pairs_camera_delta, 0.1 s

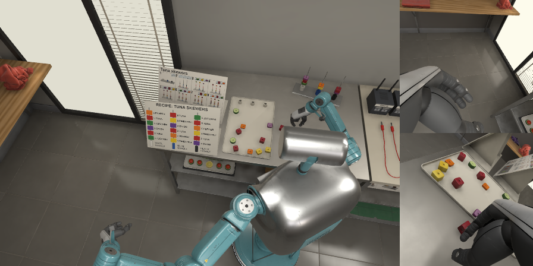R 559 -48 1575, 20 57 80, -97 -1 25, 7, tips 15 31 125, 16 63 126, 6 43 74. L -300 365 1082, 45 -19 87, 87 -13 -48, 36, tips 15 -21 125, 21 -72 126, 4 -72 125. Base. Camera 1433, -6 -52 -85

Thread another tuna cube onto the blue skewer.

R: position x=-1 y=+3 z=+3 rotation rx=+3.7 ry=-14.3 rz=-10.8 grip=-1 thumb thumb_x=+0 thumb_y=+0 thumb_z=+0 index index_x=+0 index_y=+0 index_z=+0 middle middle_x=+0 middle_y=+0 middle_z=+0 | L: position x=+0 y=+0 z=+0 thumb thumb_x=+0 thumb_y=+0 thumb_z=+0 index index_x=+0 index_y=+0 index_z=+0 middle middle_x=+1 middle_y=+0 middle_z=+0
